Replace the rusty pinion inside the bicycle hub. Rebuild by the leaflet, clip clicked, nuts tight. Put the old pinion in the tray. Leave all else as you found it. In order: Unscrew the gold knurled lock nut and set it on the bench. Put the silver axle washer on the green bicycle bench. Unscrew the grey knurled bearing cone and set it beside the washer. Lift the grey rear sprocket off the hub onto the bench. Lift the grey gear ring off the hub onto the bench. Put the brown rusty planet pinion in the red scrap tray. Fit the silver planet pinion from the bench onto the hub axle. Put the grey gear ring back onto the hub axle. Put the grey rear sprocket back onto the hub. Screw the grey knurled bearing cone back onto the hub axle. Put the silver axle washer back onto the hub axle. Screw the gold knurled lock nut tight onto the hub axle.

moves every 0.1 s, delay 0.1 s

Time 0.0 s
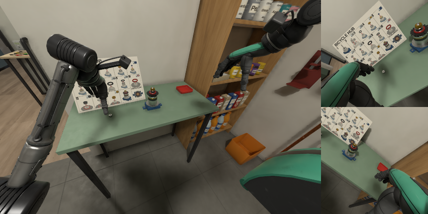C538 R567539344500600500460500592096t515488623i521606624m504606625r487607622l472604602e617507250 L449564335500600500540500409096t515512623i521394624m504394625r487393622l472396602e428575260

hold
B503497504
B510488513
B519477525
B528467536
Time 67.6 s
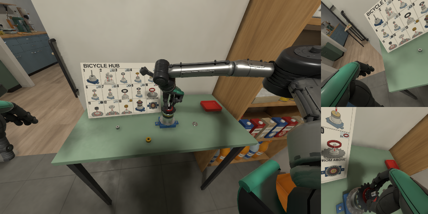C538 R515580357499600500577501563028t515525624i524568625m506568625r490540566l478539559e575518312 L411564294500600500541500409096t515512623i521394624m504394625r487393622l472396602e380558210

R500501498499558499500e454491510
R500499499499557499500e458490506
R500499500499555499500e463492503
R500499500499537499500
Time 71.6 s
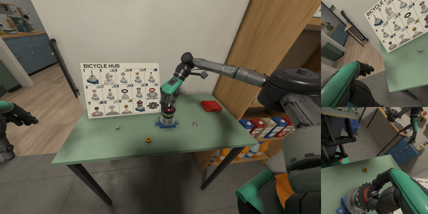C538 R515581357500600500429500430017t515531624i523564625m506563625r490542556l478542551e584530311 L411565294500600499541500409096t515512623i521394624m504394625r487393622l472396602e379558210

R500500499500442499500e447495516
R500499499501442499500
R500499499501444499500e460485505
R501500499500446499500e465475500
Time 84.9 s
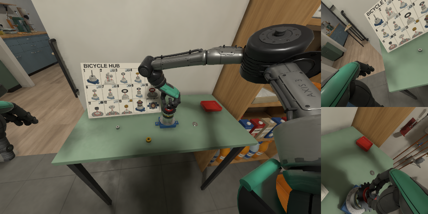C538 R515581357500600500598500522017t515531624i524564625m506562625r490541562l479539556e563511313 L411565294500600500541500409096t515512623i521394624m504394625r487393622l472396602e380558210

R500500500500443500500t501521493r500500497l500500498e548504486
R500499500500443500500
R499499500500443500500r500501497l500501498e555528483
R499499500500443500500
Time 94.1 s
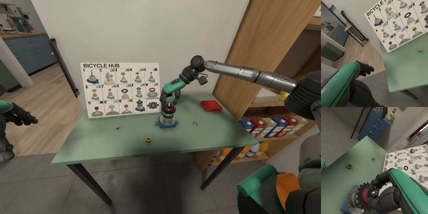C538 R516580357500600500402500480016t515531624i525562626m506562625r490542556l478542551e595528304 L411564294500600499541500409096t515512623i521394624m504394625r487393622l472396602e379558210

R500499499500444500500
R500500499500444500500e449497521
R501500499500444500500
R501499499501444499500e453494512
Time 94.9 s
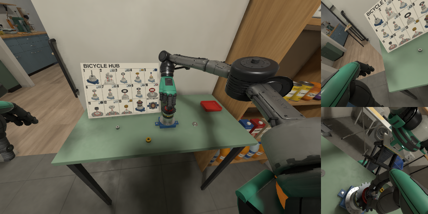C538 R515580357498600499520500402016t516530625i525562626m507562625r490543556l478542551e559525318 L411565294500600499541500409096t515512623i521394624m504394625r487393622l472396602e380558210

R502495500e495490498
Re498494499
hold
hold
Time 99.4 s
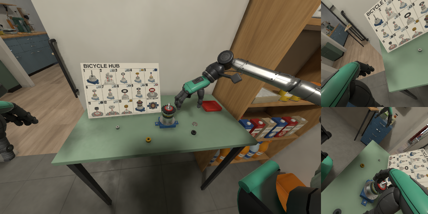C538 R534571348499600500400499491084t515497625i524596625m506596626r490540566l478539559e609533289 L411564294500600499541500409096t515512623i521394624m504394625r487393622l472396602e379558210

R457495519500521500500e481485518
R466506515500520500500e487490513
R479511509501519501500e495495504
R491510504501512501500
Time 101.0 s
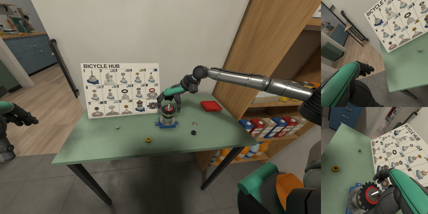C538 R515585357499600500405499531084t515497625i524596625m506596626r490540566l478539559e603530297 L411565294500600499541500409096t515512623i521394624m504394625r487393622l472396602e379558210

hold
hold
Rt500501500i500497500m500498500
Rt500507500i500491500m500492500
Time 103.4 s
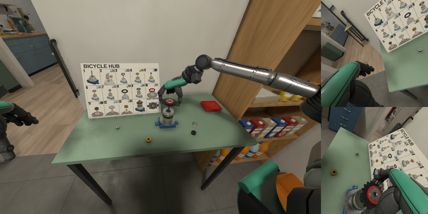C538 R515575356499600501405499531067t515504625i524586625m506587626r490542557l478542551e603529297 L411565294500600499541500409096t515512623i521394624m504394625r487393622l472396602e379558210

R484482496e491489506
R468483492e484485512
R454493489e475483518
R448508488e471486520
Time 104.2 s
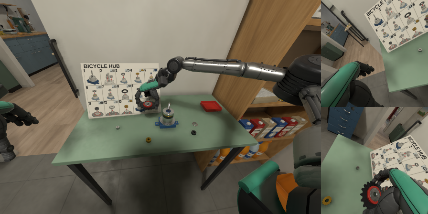C538 R487579350499600500405499530067t515504625i524586625m506587626r490543556l478542551e587522307 L411565294500600499541500409096t515512623i521394624m504394625r487393622l472396602e380558210

R479553495e477510513
R486553496e483513510
R493546498e487515508
R497535500e492512505
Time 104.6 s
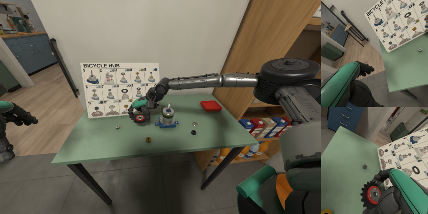C538 R479599349499600500405499530067t515504625i524586625m506587626r490543556l478542551e578525313 L411564294500600499541500409096t515512623i521394624m504394625r487393622l472396602e380558210

R500525500e495508503
R501516500
R501508499t501510500
hold
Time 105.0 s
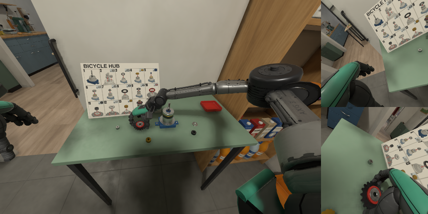C538 R478609349499600501405499530067t515504625i524586625m506587626r490543556l478542551e575529314 L411565294500600500541500409096t515512623i521394624m504394625r487393622l472396602e380558210

hold
hold
R500500500
R500501500
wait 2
R500501500499501499500t501505500i500497500m500497499
R500500500t500501500i500501500m500500501
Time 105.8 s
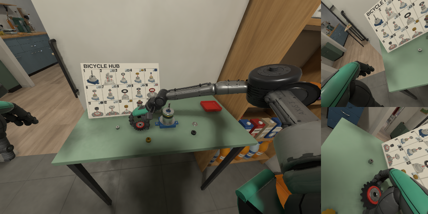C538 R478610349499600501405499530068t515504624i524586625m506587626r490543556l478542551e575530315 L411565294500600500541500409096t515512623i521394624m504394625r487393622l472396602e379558210

R500499500t500499500m500501500
Rt500499500i500502500m500502500
R500496500t500498500i500502500m500503500
R500491500500502499500t500498500i500503500m500503500
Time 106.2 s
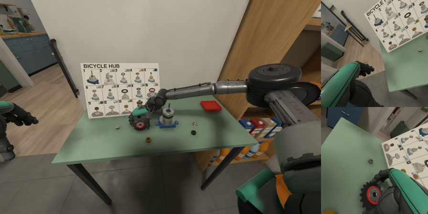C538 R478609349500600500405500531071t516502624i524587625m506588625r490543556l478542551e575529315 L411565294500600499541500409096t515512623i521394624m504394625r487393622l472396602e379558210

R501480500500508500500t499494500i500509500m500508500r500500503l500498502
R502469500500514500500t499496500r500499504l501497503
R506458501500517500500t500499500r500497504l501498505e510476492 Le500501500
R509451502500518500500t500501500r500498505l500500504
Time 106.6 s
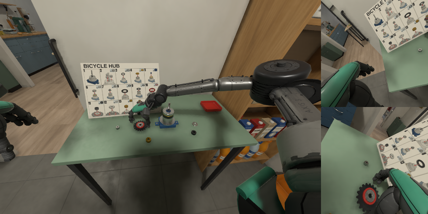C538 R479602349500600500409500541084t515496624i524596625m506595625r490542559l478540553e576525313 L411565294500600499541500409096t515512623i521394624m504394625r487393622l472396602e380558210

R515450503500519500500r500499505l500500503
R521453504500519499500r500501503
R528457506500518499500r500500502l500500502e520487485
R534461508500518499500r500500502e523490483
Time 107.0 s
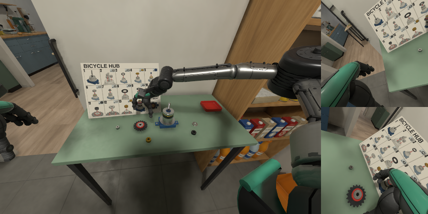C538 R486581350500600500424499566084t515497624i524597625m506597625r490540565l478539558e585516307 L411565294500600500541500409096t515512623i521394624m504394625r487393622l472396602e380559210

R540468509500518500500e526497482
R544476510499518499500l501500501
R547486511499518499500
R546496510500518499500
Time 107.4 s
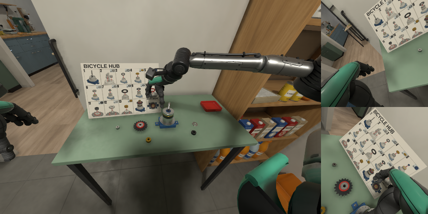C538 R500569353499600500441499581084t515497624i524597625m506597625r490540566l478539559e594516301 L411565294500600500541500409096t515512623i521394624m504394625r487393622l472396602e380559210

R536506508500518499500
R523511505500517499500
R511510503500511499500
R503504501500505499500
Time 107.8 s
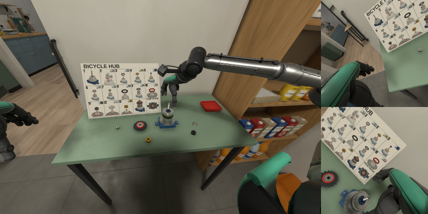C538 R514570357499600500463499593084t515497624i524597625m506597625r490540566l479539559e601521297 L411565294500600499541500409096t515512623i521394624m504394625r487393622l472396602e379559210

hold
R500499500500500500500
R500501500t500504500i500497500m500497500
R500509499t500506500i500495500m500495500
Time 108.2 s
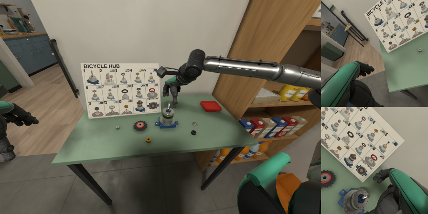C538 R515571357500600500467500594084t515497624i524597625m506597625r490540566l479539559e601521297 L411565294500600500541500409096t515512623i521394624m504394625r487393622l472396602e380559210

R499519499i500495500m500495500
R499529499t500504500i500495500m500495500
R500535500t500504500i499498500m500498500e500514504
R500535499t500511500i499495500m500495499r500500498l500500498e500516504
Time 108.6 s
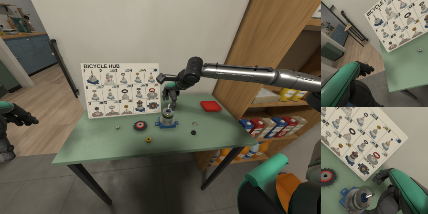C538 R515578357500600500467500594072t515503624i524591625m506591625r490540566l479539559e601523297 L411565294500600500541500409096t515512623i521394624m504394625r487393622l472396602e380559210

R501531499t500503500i500498500m500498500r500500499l500499500
R500523500t500498500l500500501
R500516500t500495500i500501500r500500501l500500501
R500509499i500501500
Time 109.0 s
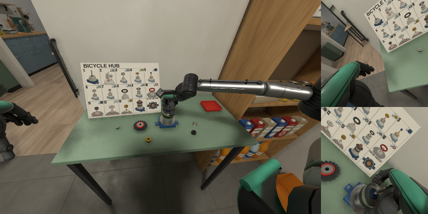C538 R515590356500600500467500594064t515509624i524587625m506588625r490540565l479539559e601528298 L411564294500600499541500409096t515512623i521394624m504394625r487393622l472396602e380559210

hold
hold
hold
Rt500505500i500495500m500495500
hold
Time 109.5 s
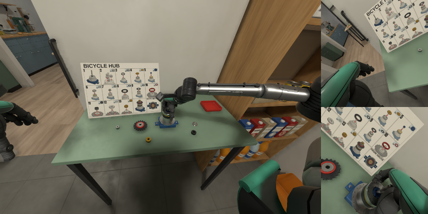C538 R515593356500600500467500594067t515506624i524588625m506588625r490540566l479539560e600528299 L411564294500600500541500409096t515512623i521394624m504394625r487393622l472396602e380559210

Rt500505500i500495500m500495500
Rt500505500i500495500m500495500
Ri500495500m501500500
Rt499500500i500499500m501500500
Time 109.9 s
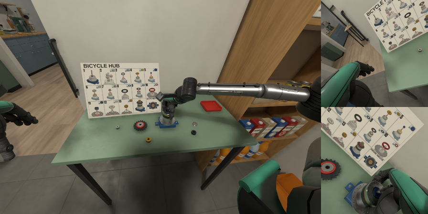C538 R515593356500600500467500594056t515511624i524582625m506583625r490540566l479539560e600528299 L411564294500600499541500409096t515512623i521394624m504394625r487393622l472396602e380559210

Rt500508499i500497500m500496499r500500499l500500499
Rt501517498i499493499m499491498r500500497l501500497
Rt502522497i499489499m499489498
Rm500489498r500500497l501501497
R500498500t502522497i499488499m500488498r500500497
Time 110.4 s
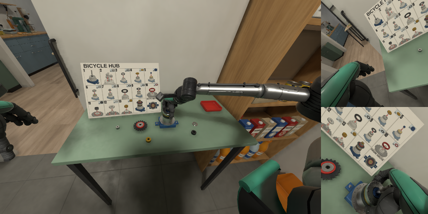C538 R515593356500600500467500594053t515514624i524581625m506582625r490540563l479539557e600528299 L411564294500600500541500409096t515512623i521394624m504394625r487393622l472396602e380559210

R500496500499500500500r500500497l500500498
R500490500r500500497l500500498
R500483500
R500477500t501522496r500501497l500501498
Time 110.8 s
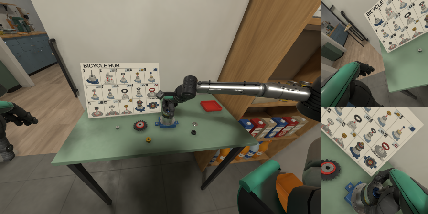C538 R515591356500600499467501594053t516513625i524581625m506581625r490540560l479540554e600528298 L411564294500600499541499409096t515512623i521394624m504394625r487393622l472396602e380559210

R500472500
R500470500
R500471499r499501499l500501499
R500472499
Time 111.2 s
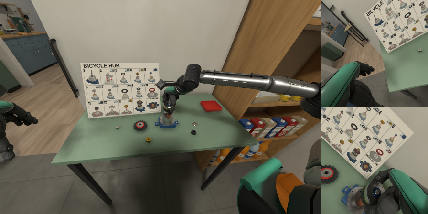C538 R515579356500600500467500594053t516513625i524581625m506581625r490541557l479541552e601526297 L411564294500600499541500409096t515512623i521394624m504394625r487393622l472396602e380559210

R500473500
R507474505r500501499l500501499e502492496
R520477515
R533486525
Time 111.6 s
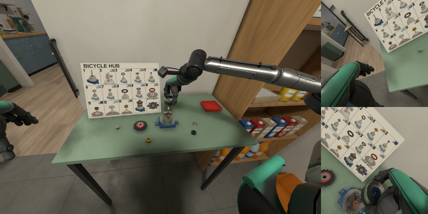C538 R517570358500600500467500594053t516513625i524581625m506581625r490542556l478542551e602524297 L411565294500600499541500409096t515512623i521394624m504394625r487393622l472396602e380559210

R541501531
R542516532
R539528530
R533538525
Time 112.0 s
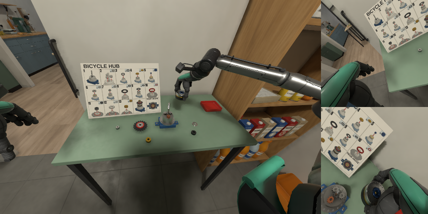C538 R533573370500600499467501594053t516513625i524581625m506581625r490542556l478542551e606528293 L411565294500600499541500409096t515512623i521394624m504394625r487393622l472396602e379559210

R527545520
R520550514
R515553510
R509550506
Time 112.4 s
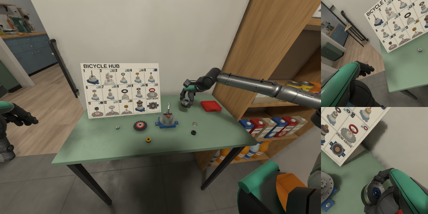C538 R543592378500600499467501594053t516513625i524581625m506581625r490542556l478542551e607533292 L411565294500600499541500409096t515512623i521394624m504394625r487393622l472396602e379559210

R503541503
R499529500
R499519499
R500510498
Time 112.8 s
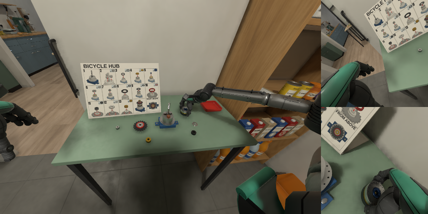C538 R545608379500600499467501594053t516513625i524581625m506581625r490542556l478542551e606535294 L411565294500600499541500409096t515512623i521394624m504394625r487393622l472396602e379559210

R500503499
hold
hold
R500501499500499500500t500517497i499491499m501491498r500501500
R500500499t500506500i500497500m500497500
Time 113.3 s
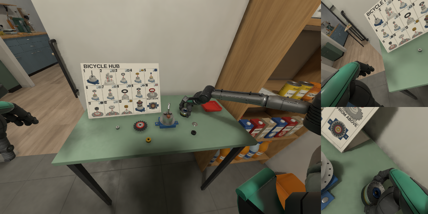C538 R545610379500600500467500594053t515513624i524581625m506581625r490542556l478542551e606536294 L411565294500600500541500409096t515512623i521394624m504394625r487393622l472396602e380559210

Rt500499500i500501500m500501500r500499500
R500499500t500499500i500501500m500501500r500499500
R500496500t500499500i500502500m500502500
R500491500t500498500i500502500m500502500
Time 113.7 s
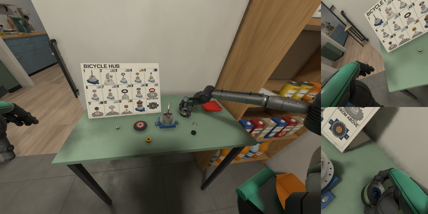C538 R545609379500600500466500594057t515511624i524582626m506583625r490542556l478542551e606536294 L411565294500600499541500409096t515512623i521394624m504394625r487393622l472396602e380559210

R500482500t500494500i500505500m500505500r500500501l500499501
R500475500t500493500i500506500m500506500r500498503
R500474500t500495500r500499506l500499504
R500478500r500499504l501498506
